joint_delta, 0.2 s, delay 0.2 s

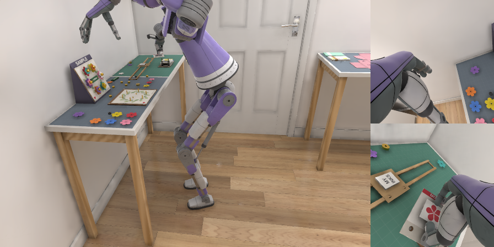R joints 96 129 -103 133 38 -67 112, 173 -558 882, 0 1 -100, 6 -100 -1, 22, tips 17 21 106, 17 72 107, 6 44 62, -10 43 56. L joints 45 106 16 124 100 -78 38, 399 325 1180, 0 0 -100, -100 0 0, 96, tips 15 12 123, 21 -106 124, 4 -106 125, -13 -107 122. Torso joints 412. Base. Camera 214 1371 1346, -9 -87 -48, -99 13 -5

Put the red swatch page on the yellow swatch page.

R519524489449555449559485t500506498i501494498m500500500r500500500 L500500499501499500500500 B500500500
